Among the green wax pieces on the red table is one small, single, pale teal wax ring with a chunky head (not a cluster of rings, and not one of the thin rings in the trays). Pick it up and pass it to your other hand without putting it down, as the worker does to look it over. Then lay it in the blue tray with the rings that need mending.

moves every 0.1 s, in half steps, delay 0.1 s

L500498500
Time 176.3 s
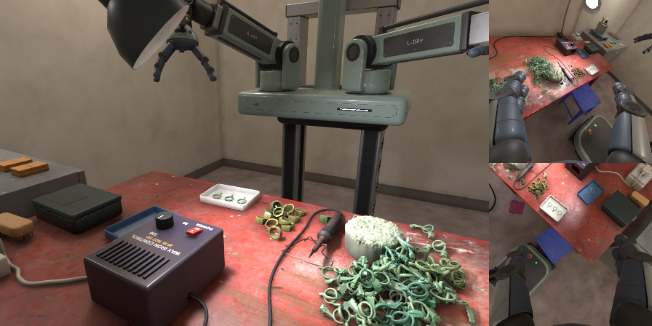C518 R459505457510585448404495473126t500425646i512574647m488574647e471462504 L613500379411541481468472591126t500575645i512426647m488426647e656478412

hold
hold
R498498500
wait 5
L496502500t500499500i500501500m500501500
L480516502500500498500t500489500i500511500m500511500
L460534504498502496500t500491503i500507502m500507502
L438554506497502494500t500498500i500503500m500503500
L427568510495504492500t500499499i500503499m500503499
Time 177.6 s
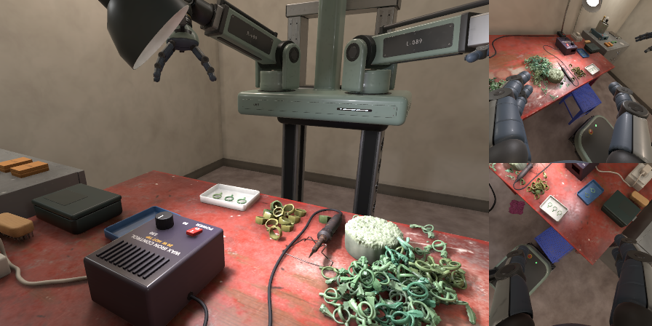C518 R459505457510585448404495473126t500425646i512574647m488574647e471462504 L611503379411541481468473591116t500567646i512434647m488434647e653480413

L417578511495504490500t500500498i500502499m500502499
L413582511493506489500t500498499i500503499m500503499
L411586511493506487500t500497501i500502501m500502501
L413586511490508485500t500483503i500513502m500513502
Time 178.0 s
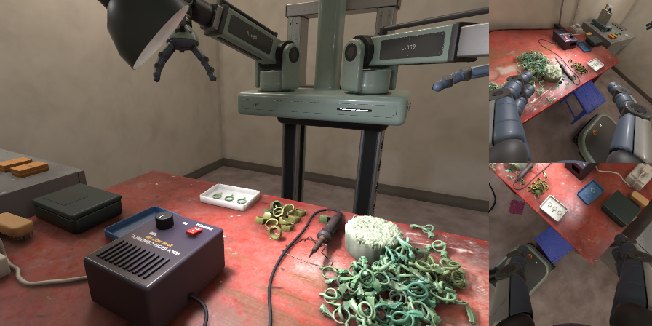C518 R459505457510585448404495473126t500425646i512574647m488574647e471462504 L597516381413545482469477592114t500567646i512436647m488436647e641488415

L415588511490508483500t500498500i500501500m500501500
L415590511488508483500t500494501i500505501m500505501
L417592511488508481500t500507498i500494499m500494499
L418592508488510479500i500496499m500496499
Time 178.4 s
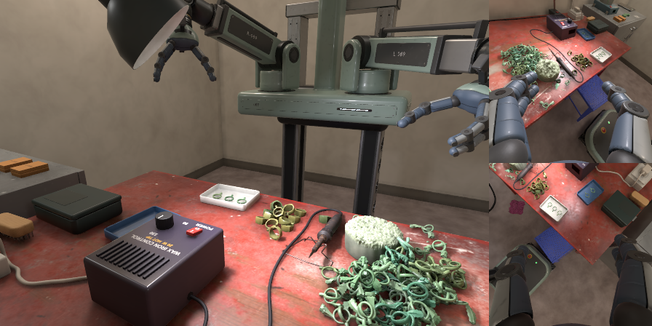C518 R459505457510585448404495473126t500425646i512574647m488574647e471462504 L580534383417553483473487595101t500559647i512441648m488441648e623500417

L420592508488510479500
L424592506488510479500
L434588505490508483500
L446576502493504489500
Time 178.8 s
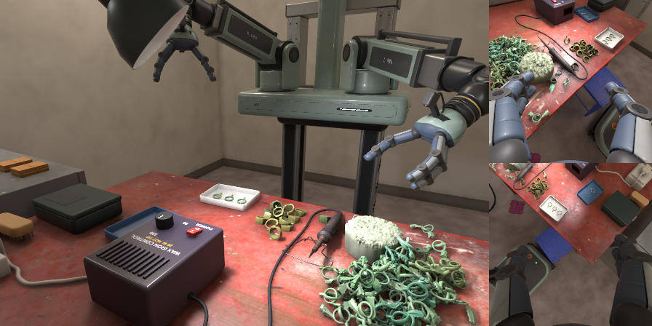C518 R459505457510585448404495473126t500425646i512574647m488574647e471462504 L568549384422561484477495597109t500564646i512438647m488438647e613507418

L462556500495502492500
L476536498
L486520499
L492512499500500500500
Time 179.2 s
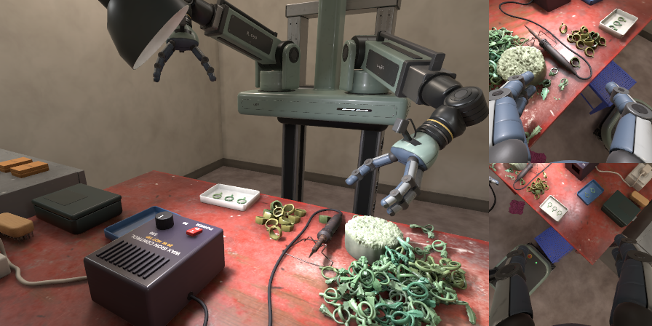C518 R459505457510585448404495473126t500425646i512574647m488574647e471462504 L560560384425564484479500598109t500564646i512437647m488437647e605515418

hold
L496504500
hold
hold
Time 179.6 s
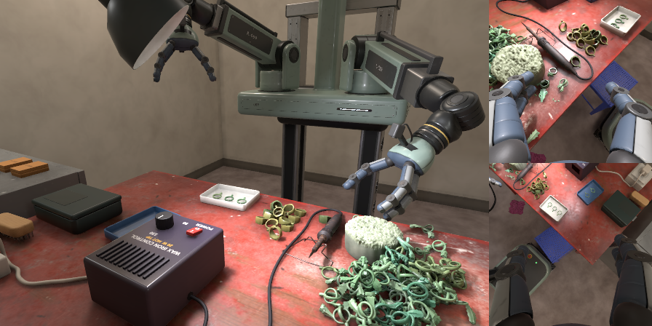C518 R459505457510585448404495473126t500425646i512574647m488574647e471462504 L559562384425564484479500598109t500564646i512437647m488437647e604516418

hold
L497504506
L495510511
L493516513
L493520511500498500500
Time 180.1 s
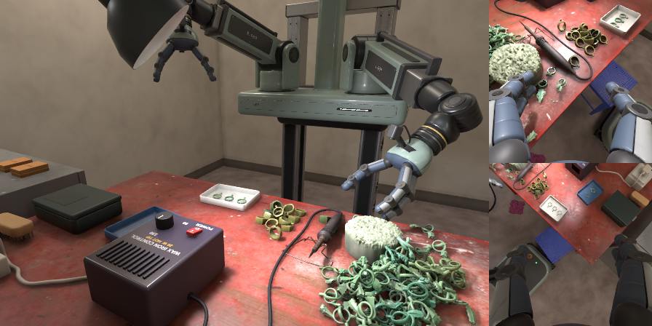C518 R459505457510585448404495473126t500425646i512574647m488574647e471462504 L558563385425564484479500598109t500564646i512437647m488437647e604516419

L495520507
L498518504
L500514502
L500508500
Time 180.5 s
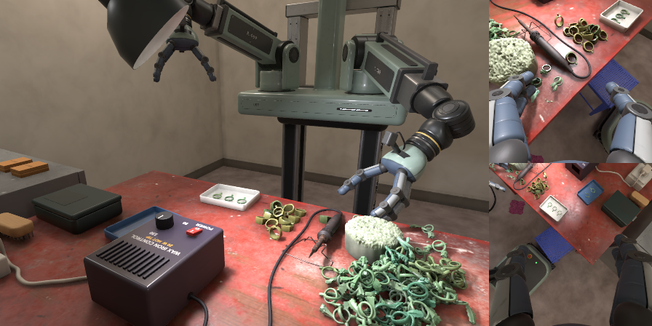C518 R459505457510585448404495473126t500425646i512574647m488574647e471462504 L557566386425564483478500598109t500564646i512437647m488437647e603519420

L500504500
L500504500
hold
L504502500
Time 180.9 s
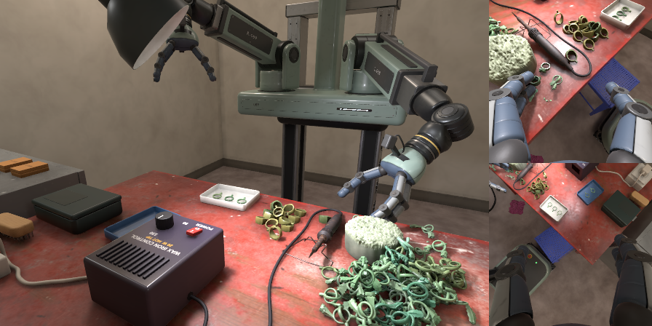C518 R459505457510585448404495473126t500425646i512574647m488574647e471462504 L557568386425564483478501598110t500564646i512437647m488436647e603520420

L508502501
L512502503
L517502504
L517502504
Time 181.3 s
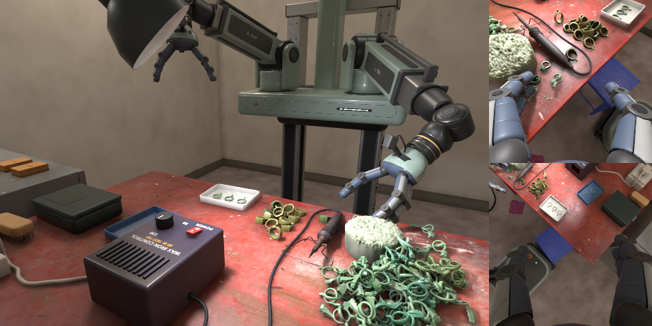C518 R459505457510585448404495473126t500425646i512574647m488574647e471462504 L559568387425564483478501598110t500564646i512437647m488436646e604520421

L519502504m500502500
L517500504
L514500503
L510498503
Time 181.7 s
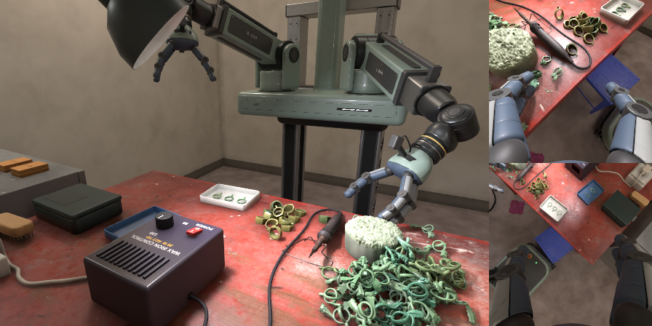C518 R459505457510585448404495473126t500425646i512574647m488574647e471462504 L562568387425564483478500598110t500564646i512437647m488437646e607520421

L506490501m500499500
L502482500t500494500i500505500m500507500
L500472500t500488500i500511500m500513500
L500466500i500511500
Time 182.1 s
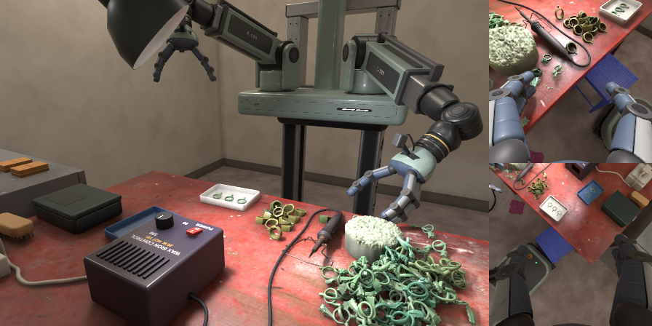C518 R459505457510585448404495473126t500425646i512574647m488574647e471462504 L563566388425564483478500598104t500561646i512440647m488441646e607518422

L500474500t500492500i500511500m500513500
L500486500t500495500i500511498m500513494
Lt500496500i500511495m500513491
Lt500494499i500512489m500514485
